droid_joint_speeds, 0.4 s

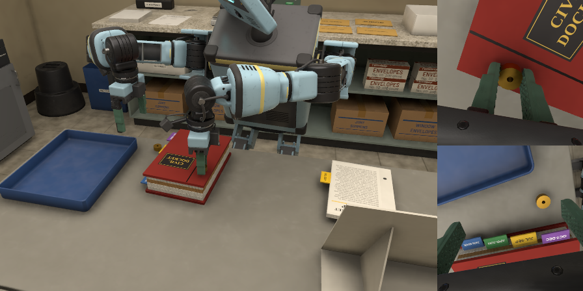R joints 137 59 -84 109 103 -104 -36, 473 -302 138, 0 0 -100, -100 2 0, 110. L joints 136 -2 -98 62 106 -89 166, 567 -49 83, 0 0 -100, -98 -22 0, 24. Torso joints 319. Base. Camera 1283 238 632, -80 -27 -53, -32 95 -1

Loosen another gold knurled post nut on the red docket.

[-0.01, 0.00, 0.00, 0.00, -0.01, 0.01, 0.00, 0.00, -0.04, 0.00, 0.04, 0.00, -0.05, -0.02, -0.74, 0.64, 0.003, 0.000, 0.000, 0.000]
